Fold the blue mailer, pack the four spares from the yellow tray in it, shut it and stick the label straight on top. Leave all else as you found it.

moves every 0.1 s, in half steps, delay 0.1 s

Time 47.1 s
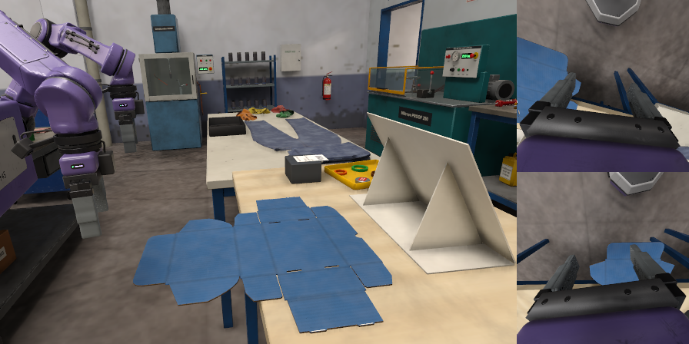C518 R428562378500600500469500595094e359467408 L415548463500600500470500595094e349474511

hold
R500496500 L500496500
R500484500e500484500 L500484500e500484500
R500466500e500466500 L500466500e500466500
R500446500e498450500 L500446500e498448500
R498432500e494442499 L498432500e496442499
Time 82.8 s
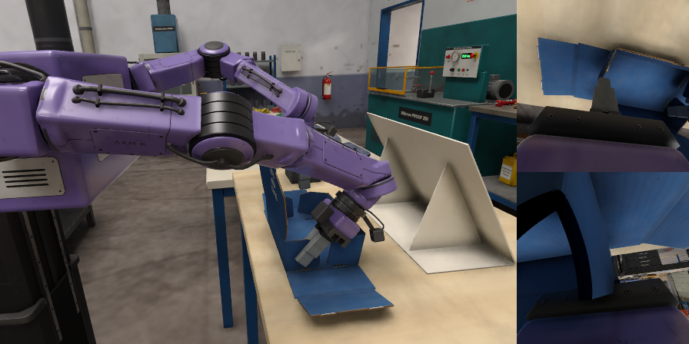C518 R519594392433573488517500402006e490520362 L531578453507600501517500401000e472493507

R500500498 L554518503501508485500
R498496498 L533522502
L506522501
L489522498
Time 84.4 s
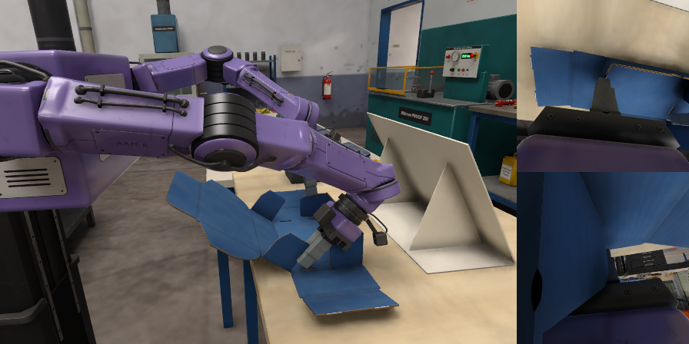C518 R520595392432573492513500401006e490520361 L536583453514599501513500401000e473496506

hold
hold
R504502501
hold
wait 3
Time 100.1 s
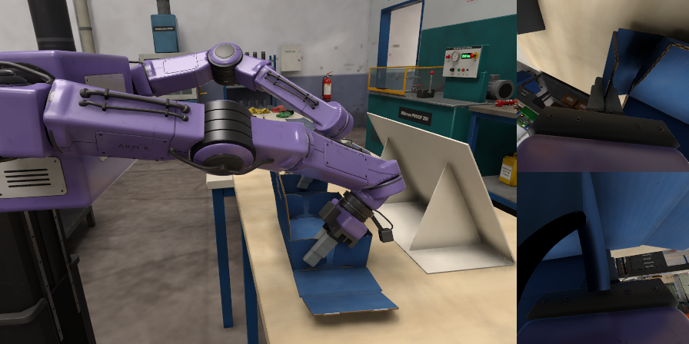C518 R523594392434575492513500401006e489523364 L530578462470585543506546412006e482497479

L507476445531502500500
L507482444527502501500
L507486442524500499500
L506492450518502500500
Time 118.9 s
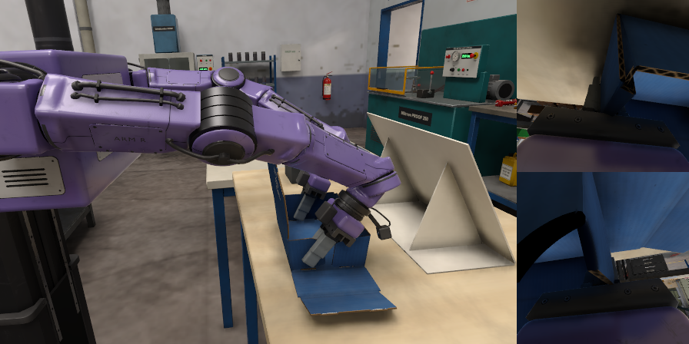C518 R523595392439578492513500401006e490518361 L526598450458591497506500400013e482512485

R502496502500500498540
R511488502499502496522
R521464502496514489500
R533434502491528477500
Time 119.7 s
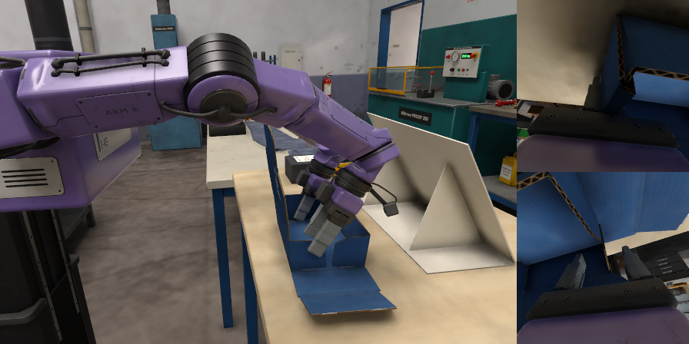C518 R527582392452588499487491401067e491496351 L526598450458591497506500400013e482512485

R529478504474586464500
R529482502474588464500
R529484500474588464500e470420502
R528486498477588466500e467426517
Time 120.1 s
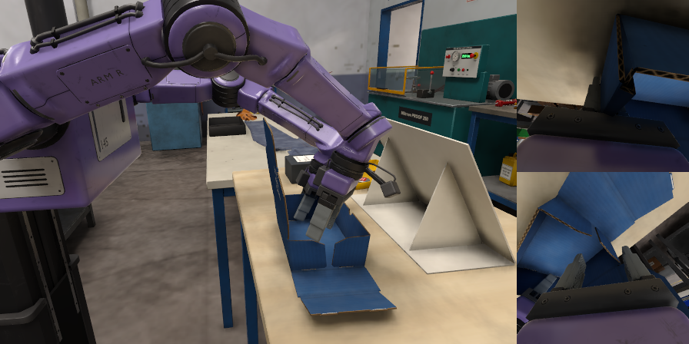C518 R530577393472596504442486420067e487482349 L526598450458591497505500400013e482512485

R528492498477590468500e467436529
R524500499482592471500e466442544
R520512500487594474500e469456549
R516524499491590477500
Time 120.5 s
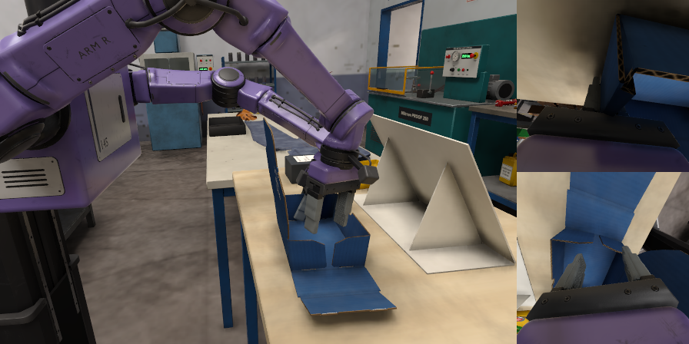C518 R533575392491600501409492459067e481472355 L526598450458591497505500400013e482512485

R512532500495566485500
R510534500
R508532500
R508528500
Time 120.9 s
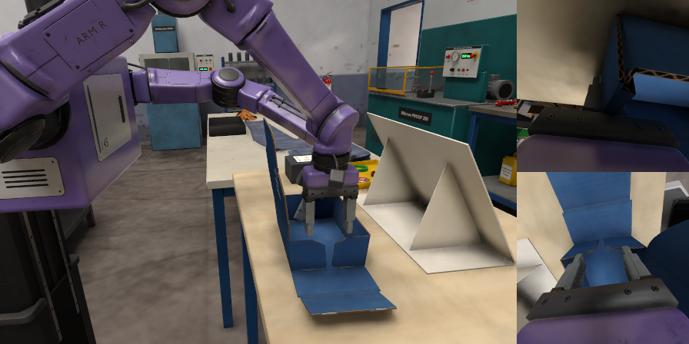C518 R534579392500600500400500493067e480471360 L526598450458591497505500400013e482513485

R508520500
hold
hold
hold
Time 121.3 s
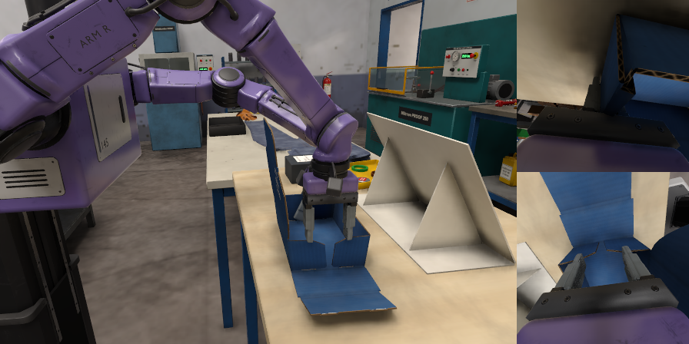C518 R534582392500600500400500494067e480472360 L526598450458591497505500400013e482512485

hold
hold
R511508502
R513510502
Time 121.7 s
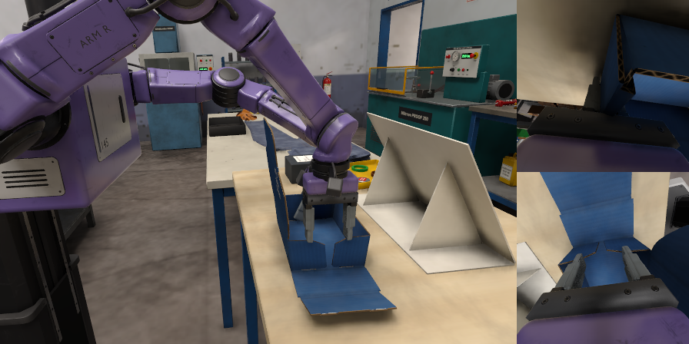C518 R534582392500600500400500494067e480472360 L526598450458591497505500400014e482512485

hold
hold
hold
hold
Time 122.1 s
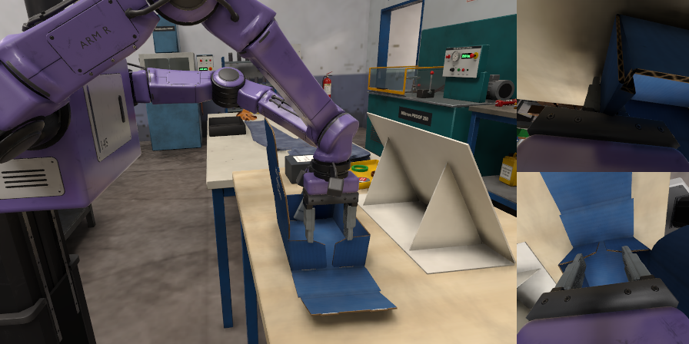C518 R534582392500600500400500493067e481472360 L526598450458591497506500400014e482513485

hold
hold
hold
hold
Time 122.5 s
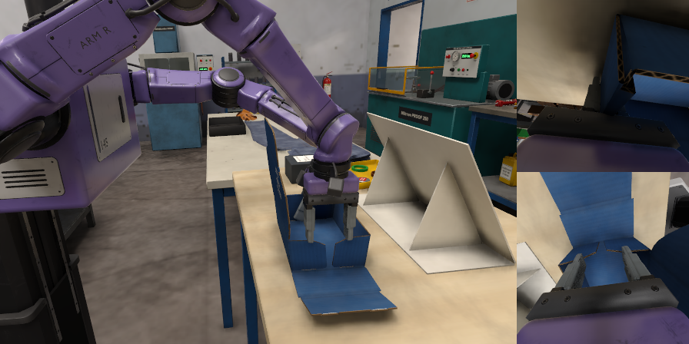C518 R534582392500600500400500493067e481472360 L526598450458591497506500400014e482513485

hold
R511494502500500500485 L495524503500500512504
R510480500500496500500 L495522503
R510474488500474502500 L494514501498498513500
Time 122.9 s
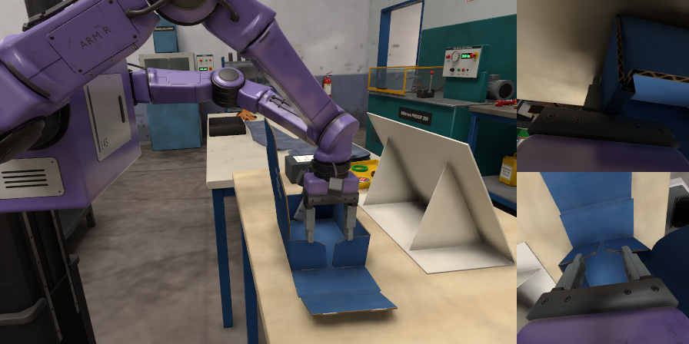C518 R535581392500600500400500493052e480472360 L526598450458591498506500400013e482512485

R509476476501448504500 L492504502
R511484463501428504500 L490502502498498513500
R510488457503418504500
R505490456503416504500
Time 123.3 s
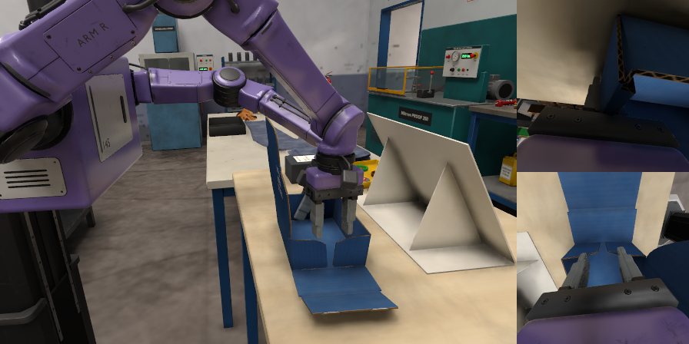C518 R536577388499600500405499467052e481471352 L526597450456590497506500400013e482512485

R503490456503414504500
R505494452504416501500
R506498448508416500500
R506504440514418499500
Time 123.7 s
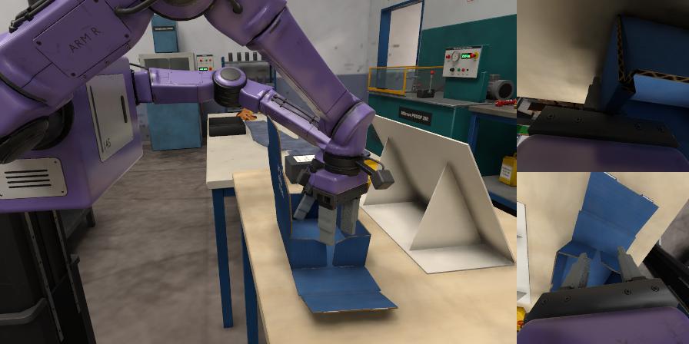C518 R537576381497600501430499428052e481472341 L525597450455589497506500400013e482512485

R505510436518418498500
R505514434520418498500
R507516431522418498500
R504522430524422495500
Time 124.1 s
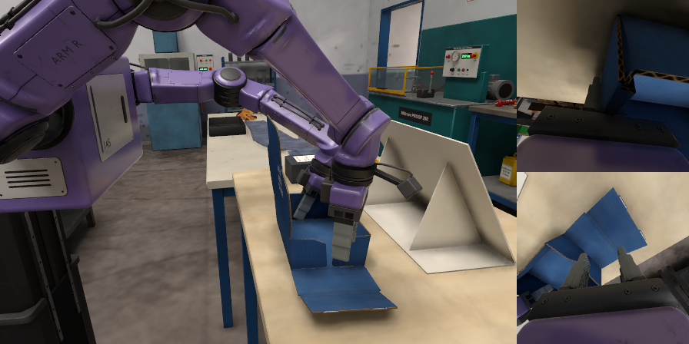C518 R537577371495599509469507405052e481478325 L525597450455589497506500400013e482512485

R504530420525430495500
R501546402527452492500
R497564386529476490500
R495582387516494489500
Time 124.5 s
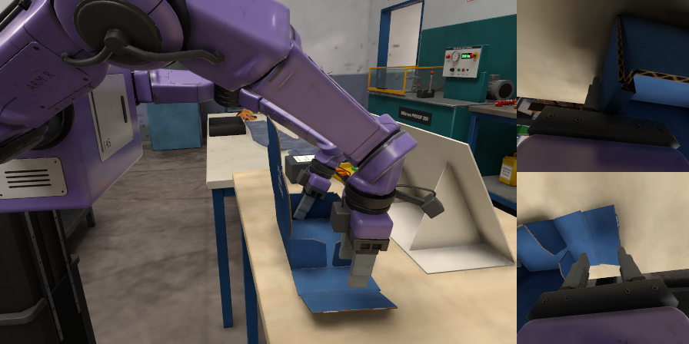C518 R538582358493598521504521402052e477487309 L525597450456590497506500400013e482512485

R495592405502500489500
R497586444482500491500
R498570480471500496500
R498540519482500504500
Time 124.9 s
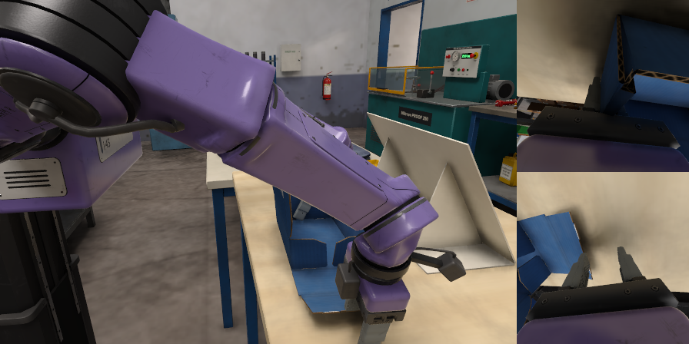C518 R537596343498598522507522403052e476493305 L525597450456590497507500400013e482512485

R493516546500498512500
R490496561522496520500
R488488570534494528500
R485488578531492532500
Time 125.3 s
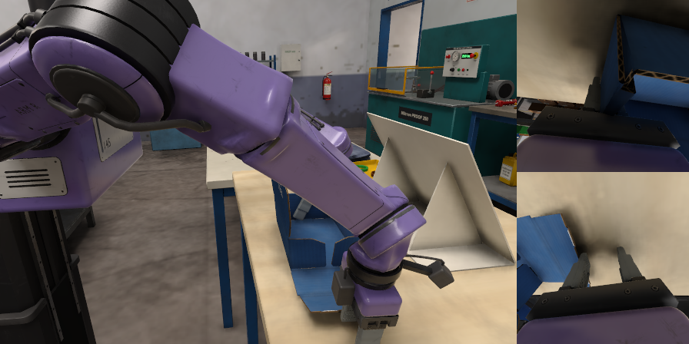C518 R535598348492597521507522403051e479496308 L525597451456590498506500400013e482512486

R483492587520490537500
R482490583508488537500
R484474564501488536500 L497506496
R486454552498488533500
